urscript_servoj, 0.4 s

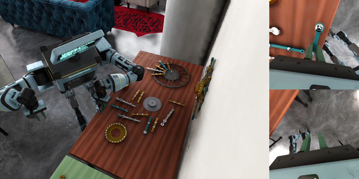R joints 139 78 -81 131 -70 106 -124, 356 -344 198, 1 0 -100, 0 -100 0, 26. L joints 112 26 -86 125 82 -94 41, 373 60 41, 2 -1 -100, -85 -53 -1, 11. Torso joints 343. Base. Camera 1177 -197 1120, -56 38 -74, 56 83 0
servoj([2.4217, 1.3548, -1.4206, 2.2816, -1.2281, 1.8583, -2.1613]) # right
rq_move(195) # right
servoj([1.9619, 0.4476, -1.5019, 2.1734, 1.4337, -1.6453, 0.7076]) # left
rq_move(229) # left
set_torso([0.343])
set_base([0.000, 0.000, 0.0000])

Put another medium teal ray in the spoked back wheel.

servoj([2.4179, 1.3565, -1.4232, 2.2834, -1.2316, 1.8549, -2.1626]) # right
servoj([2.0193, 0.6837, -1.4236, 2.3061, 1.5499, -1.6827, 0.5185]) # left
rq_move(255) # left
set_torso([0.345])
set_base([0.000, 0.000, 0.0001])
